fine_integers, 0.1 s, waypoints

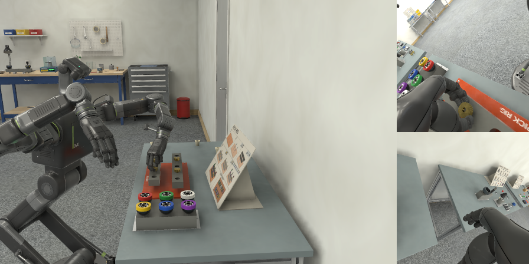R 473 -431 321, 0 0 -100, 88 -47 0, 96, tips 15 -12 123, 21 106 124, 4 106 125, -13 107 122, -28 104 102. L 420 85 95, 0 1 -100, 11 99 1, 22, tips 16 -28 124, 24 -65 125, 6 -66 124, -10 -43 56, -22 -42 51. Base. Camera 1073 -1406 706, -27 93 -26, 96 28 -1
47311,-43079,32058,-26910,-16122,15,9600,1495,-1204,12306,2111,10564,12424,395,10633,12532,-1254,10668,12163,-2815,10436,10223,41985,8468,9454,-1725,-31356,-112,2230,1650,-2800,12421,2413,-6461,12475,642,-6598,12447,-990,-4317,5574,-2182,-4211,5075,0,0,0

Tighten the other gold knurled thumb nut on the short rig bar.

47347,-43087,32111,-26883,-16309,1,9600,1492,-1200,12307,2112,10562,12425,393,10631,12533,-1256,10665,12164,-2816,10434,10224,42008,8267,9482,-8204,-30288,41,712,1507,-4341,11989,2222,-5799,12316,613,-5986,12287,-1003,-4342,5562,-2111,-4129,5141,-11,-29,3
